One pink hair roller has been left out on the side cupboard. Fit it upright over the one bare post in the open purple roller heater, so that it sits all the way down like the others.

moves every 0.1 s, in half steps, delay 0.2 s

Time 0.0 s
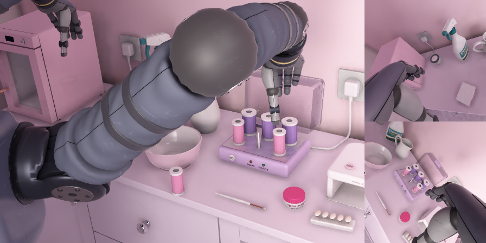C529 R536623477500600500511500599096t515488623i521606624m504606625r487607622l472604602e506556382 L424609555500600500489500401096t515512623i521394624m504394625r487393622l472396602e350593509

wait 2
Ri501500500r500489501l500498501
Ri502500500m501500500r500458494l502476507
Ri502500500m502500500r502437467l506446496
Rm502500500r503450447l507439468
Rr502477457l505462455
Rl501489465
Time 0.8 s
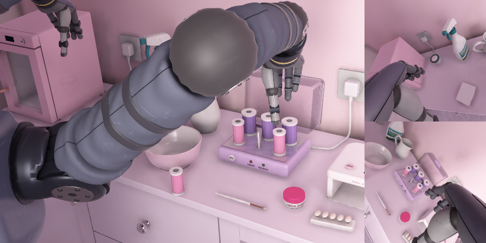C529 R536623477500600500511500599096t515488623i523605624m505606625r488562613l474577609e506556382 L424609555500600500489500401096t515512623i521394624m504394625r487393622l472396602e350593509

Rl500500486
Rt500501500i501498501m500499500r500501495l500501493
R490502505500498500500t500509501i500488501m500491500
R475508517500494500500t500511501i500486501m500488500
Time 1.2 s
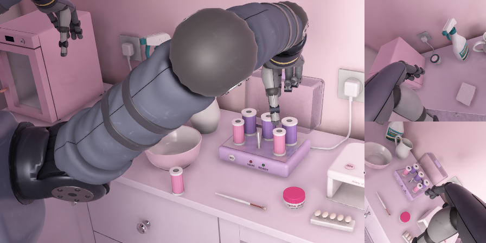C529 R536623477500600500511500599096t515488623i523606624m506606625r490539571l478538563e506556382 L424609555500600500489500401096t515512623i521394624m504394625r487393622l472396602e350593509

R454516532500488500500t500514501i500489500m500488500
R435524545500484500500t500512500i500490499m500488500
R423530552500482500500t500506500i500496500m500490500
R419532556500480500500t500506500i500495500m500495500
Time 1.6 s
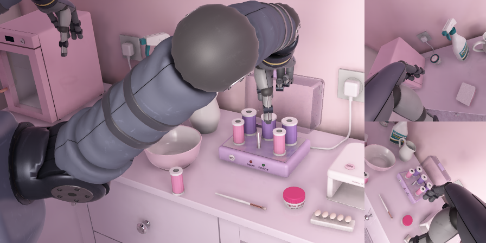C529 R531624481500600500506500600079t515499624i523592626m506595625r490540566l478539559e507555384 L424609555500600500489500401096t515512623i521394624m504394625r487393622l472396602e350593509

R421536554500480500500t500503500i500498500m501500500e519496559
R421538554502480500500t500507500i500496500m500499500r500500499l501500499
R423540552502480500500t500499500i501500500m500499500r500499500l501500500
R425544552502480502500t500505500i500497500m500496500r500500499e505488584
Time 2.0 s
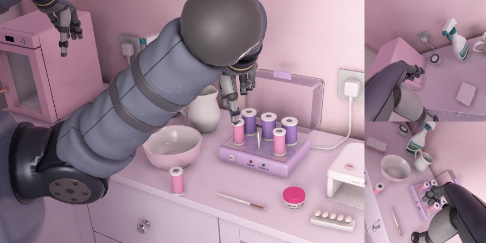C529 R514631492500600499492501600063t515508624i523585625m506586625r490540566l478539559e510553396 L424610555500600500489500401096t515512623i521394624m504394625r487393622l472396602e350593509

R427550550500480502500t500499500i500501500m500499500r500500501l500500501e499488594
R429556548500480500500e492490602
R433564544502480500500
R440570541502480500500
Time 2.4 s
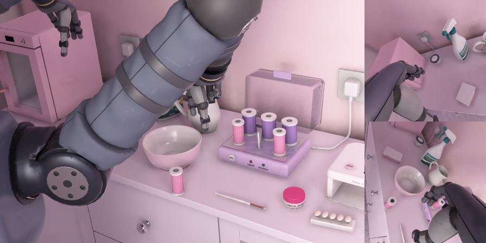C529 R498641504500600499477501597057t515511624i524583625m506584625r490540566l479539559e511550414 L424609555500600500489500401096t515512623i521394624m504394625r487393622l472396602e350592509

R454574534502482500500r500500499
R469576524502486500500
R481568515502492500500
R492554508502496500500
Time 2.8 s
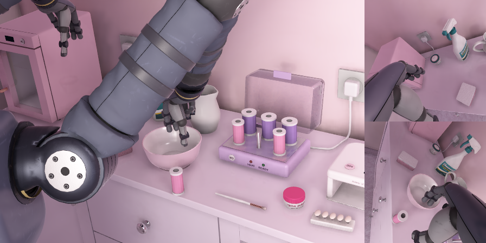C529 R485656513500600499463501593060t515510624i524584625m506585625r490540567l479539560e511553436 L424610555500600500489500401096t515512623i521394624m504394625r487393622l472396602e350592509

R496532502
R498512500
hold
hold
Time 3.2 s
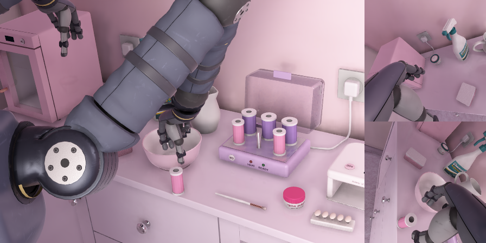C529 R482668515500600500459500591060t515510624i524584625m506585625r490540566l479539560e512559446 L424610556500600500489500401096t515512623i521394624m504394625r487393622l472396602e350592509

R500502498t500501500i500499500m500499500
R500512498t500505500i500495500m500495500
R500524498
R500538498t500504500i500495500m500495500
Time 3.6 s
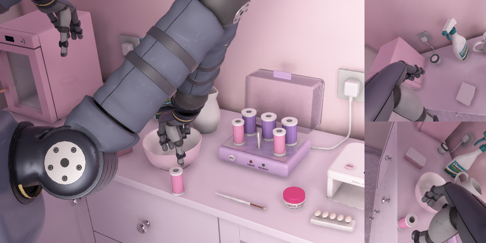C529 R482668515500600500459500591059t515510624i524584625m506584625r490540566l479539560e512559447 L424610555500600500489500401096t515512623i521394624m504394625r487393622l472396602e350592509

R500546498t500504500i500498500m500498500
R500544500t500501500e515536521
R500538500t500504500i500497500m500497500l500500499e517534513
R502530498t500499500i500499500m500499500l501500500e509526513
